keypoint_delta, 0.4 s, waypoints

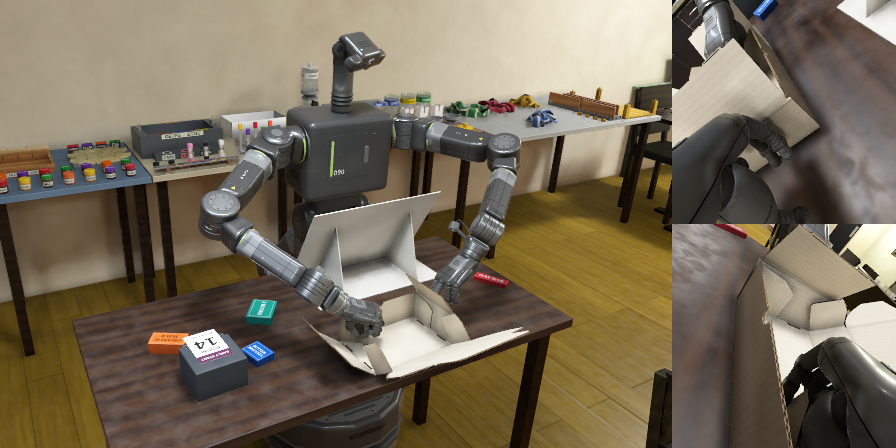R 106 863 1281, 20 97 10, 96 -21 16, 0, tips 8 38 104, 21 47 105, 6 45 63, -11 43 56, -22 41 51. L 315 833 1407, 2 100 1, 84 -2 54, 48, tips 15 -16 124, 24 -78 125, 7 -79 125, -10 -40 66, -21 -39 60. Base. Camera 885, 1 40 92, 100 -3 0

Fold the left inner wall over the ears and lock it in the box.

R500508501495501501504499502t510508497i500495497m500500500r500500499l500500500 L501501502496500498503500503t500500500i500500500m500501500r500500499l501500500 B500500500
